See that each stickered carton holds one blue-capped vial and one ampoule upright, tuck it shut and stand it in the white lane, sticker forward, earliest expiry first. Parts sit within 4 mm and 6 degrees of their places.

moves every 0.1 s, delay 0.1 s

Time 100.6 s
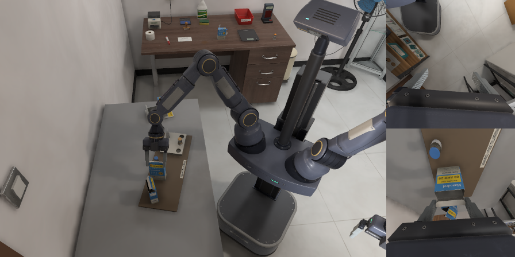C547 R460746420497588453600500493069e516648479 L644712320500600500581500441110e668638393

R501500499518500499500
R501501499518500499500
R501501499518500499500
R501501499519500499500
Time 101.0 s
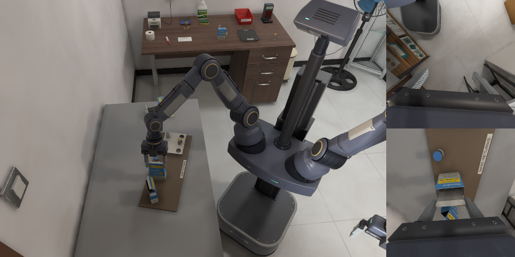C547 R460746419498597477600500493069e516648470 L644712320500600500581500441110e667638393

R501501499519500499500
R500501499518500499500
R500501499518500498500
R500502499518500499500
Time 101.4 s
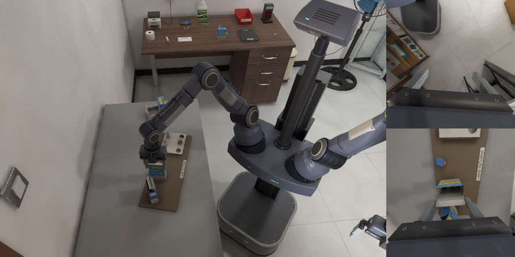C547 R460746418501600504600500493069e515651458 L644712320500600500581500441110e668638393

R501502499518500499500
R501502500518500499500
R501502499518500499500
R501502499518500499500
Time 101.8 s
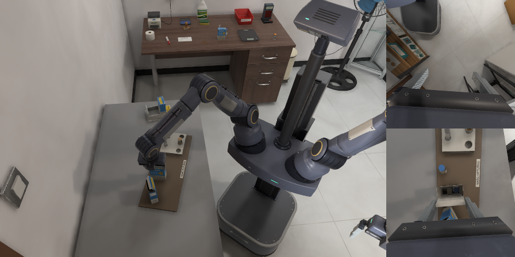C547 R460747418502595530600500492069e513657446 L644712320500600500581500441110e668638393

R501502499517500498500
R501502500514500498500
R501502500511500499500
hold
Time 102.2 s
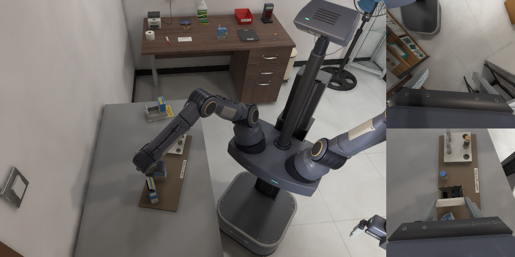C547 R460747417504588548600500492069e512663437 L644713320500600500581500441110e668638393

hold
hold
R501501501500500499513
hold
hold
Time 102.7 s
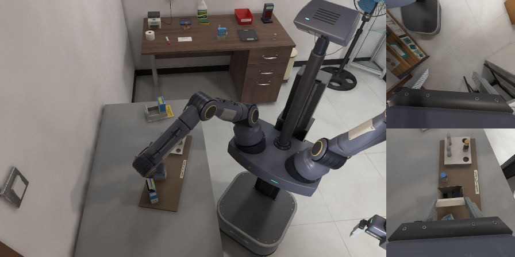C547 R460747417504586551600500492069e512666434 L644712320500600500581500441110e668638393

hold
R500500501499500500500
hold
R500496500
